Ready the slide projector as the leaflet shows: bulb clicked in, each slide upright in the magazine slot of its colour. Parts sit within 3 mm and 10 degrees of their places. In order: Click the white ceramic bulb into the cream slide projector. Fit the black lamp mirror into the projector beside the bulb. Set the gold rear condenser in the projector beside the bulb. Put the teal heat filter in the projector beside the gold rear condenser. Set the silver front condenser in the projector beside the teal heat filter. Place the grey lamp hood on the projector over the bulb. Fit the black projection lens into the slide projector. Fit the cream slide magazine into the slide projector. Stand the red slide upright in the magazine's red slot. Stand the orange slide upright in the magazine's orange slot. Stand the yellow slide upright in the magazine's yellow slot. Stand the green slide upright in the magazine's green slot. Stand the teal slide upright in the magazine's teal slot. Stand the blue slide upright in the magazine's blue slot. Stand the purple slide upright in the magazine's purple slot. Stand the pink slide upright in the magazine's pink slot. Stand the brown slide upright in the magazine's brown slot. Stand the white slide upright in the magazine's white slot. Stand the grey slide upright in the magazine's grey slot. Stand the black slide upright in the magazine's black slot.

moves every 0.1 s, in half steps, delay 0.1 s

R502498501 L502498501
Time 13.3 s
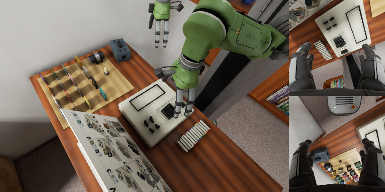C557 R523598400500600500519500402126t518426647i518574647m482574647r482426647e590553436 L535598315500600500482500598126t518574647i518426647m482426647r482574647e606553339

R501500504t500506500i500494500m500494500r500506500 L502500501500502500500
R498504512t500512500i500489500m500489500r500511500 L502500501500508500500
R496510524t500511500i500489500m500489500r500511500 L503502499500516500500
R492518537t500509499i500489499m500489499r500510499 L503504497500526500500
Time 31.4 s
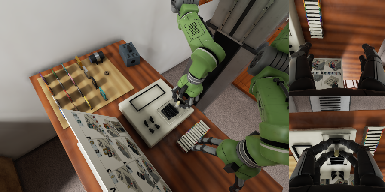C557 R553631330499600499563500422027t518477647i518520646m482521647r482479647e546561407 L567616264500600500563500423126t518574647i518426647m482426647r482574647e606570328

Rr500492500
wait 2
Rm500501500
R501498502
R501494502
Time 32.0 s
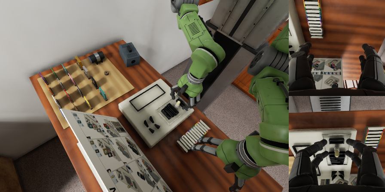C557 R553631330499600499563500422049t518468646i518532647m482532647r482468647e546561408 L567616264500600500563500423126t518574647i518426647m482426647r482574647e606570328

R499488502
R499476502
R502460501
R494452505
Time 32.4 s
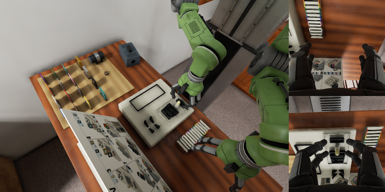C557 R553628331499600499563500422049t518468646i518532647m482532647r482468647e546561408 L567616264500600500563500423126t518574647i518426647m482426647r482574647e606570328

R479456508
R458468515
R437482521
R419494528
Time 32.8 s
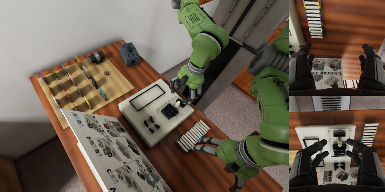C557 R549619332499600498563499422049t518468646i518532647m482532647r482468647e546558410 L567616264500600500563500423126t518574647i518426647m482426647r482574647e606570328

R407500533
R400504533
R400506533
R400506533
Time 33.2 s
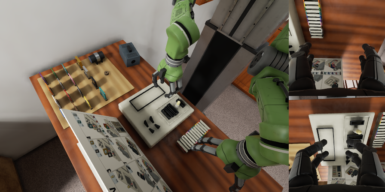C557 R529619338499600499563499422049t518468646i518532647m482532647r482468647e547558414 L566616264500600500563500423126t518574647i518426647m482426647r482574647e606570328

R400508533
R398510534502500501500
R399510532
R399510532e481516471 Le500498500
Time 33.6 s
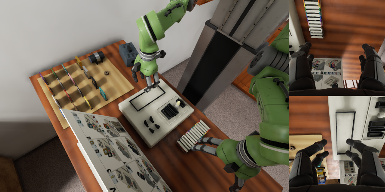C557 R507620345500600499563499422049t518468646i518532647m482532647r482468647e548560411 L567616264500600500563500423126t518574647i518426647m482426647r482574647e606570328

R398510534
R398508534
R399510532
R399512532
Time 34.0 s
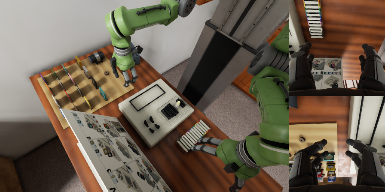C557 R485623352501600499563499422049t518468646i518532647m482532647r482468647e542562405 L566616264500600500563500423126t518574647i518426647m482426647r482574647e606569328

R399512532
R407512531
R419512526
R437514521501500502500
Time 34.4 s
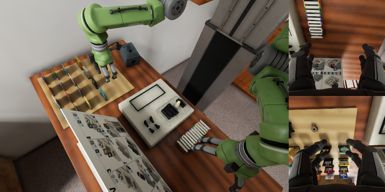C557 R464625359501600499563499422049t518468646i518532647m482532647r482468647e530562399 L566616264500600500563500423126t518574647i518426647m482426647r482574647e606569328

R454514515
R472514508
R484512506
R495510503
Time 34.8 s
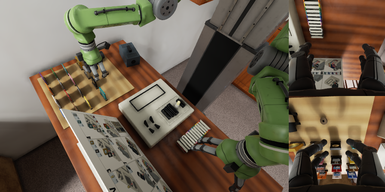C557 R453629363500600500563499422049t518468646i518532647m482532647r482468647e522561397 L566616264500600500563500423126t518574647i518426647m482426647r482574647e606569328

hold
hold
R500500500
hold
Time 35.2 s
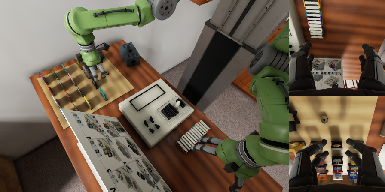C557 R452630363500600500563500422049t518468646i518532647m482532647r482468647e521561397 L566616264500600500563500423126t518574647i518426647m482426647r482574647e606569328

hold
hold
R502506501
R501514502
